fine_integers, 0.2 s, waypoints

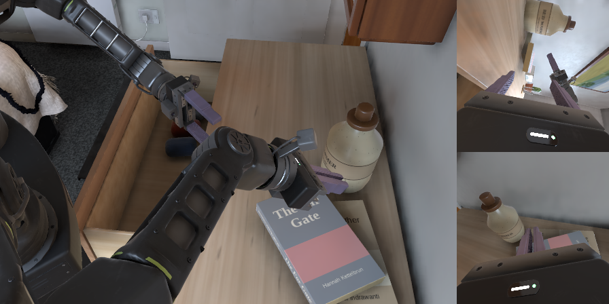R 559 -405 385, 77 -23 -59, -29 -96 0, 7. L 491 -125 329, 6 -99 -10, -2 -10 99, 90. Camera 150 -638 944, 40 54 -74, 80 -60 -1
55946,-40489,38529,26648,-3918,13531,655,49122,-12470,32898,16743,264,674,9000

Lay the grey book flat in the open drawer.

52828,-43176,40680,26596,-3563,13951,4655,50831,-16631,32836,16992,-208,165,9000
